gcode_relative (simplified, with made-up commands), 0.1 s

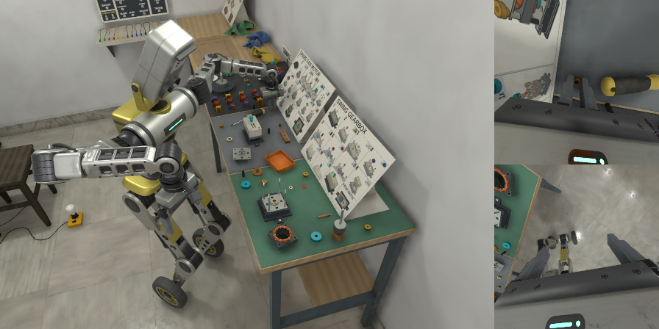R 380 -309 293, 0 0 -100, 0 -100 0, 110. L 167 649 19, 0 0 -100, -71 -71 0, 13. Base. Camera 890 -758 1055, -40 63 -67, 86 50 -5

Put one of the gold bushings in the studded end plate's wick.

T2 G91 G1 X0.4 Y-1.5 Z12.0 A0.0 B0.0 C0.0 S0.0
